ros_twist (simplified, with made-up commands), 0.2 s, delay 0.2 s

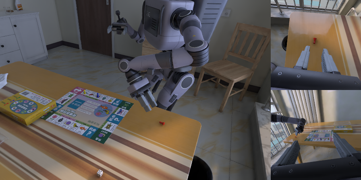R 352 -69 247, 41 91 -7, 91 -41 1, 94. L 329 511 65, -37 60 -71, 84 55 2, 34. Camera 588 1043 518, -28 -80 -53, -95 30 4

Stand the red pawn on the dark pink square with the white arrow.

right_twist: {linear: {x: 0.000, y: 0.000, z: 0.000}, angular: {x: 0.00, y: 0.00, z: 0.00}}
right_gripper: {position: 0.094}
left_twist: {linear: {x: -0.030, y: 0.029, z: -0.018}, angular: {x: 0.10, y: 0.14, z: 0.00}}
left_gripper: {position: 0.034}
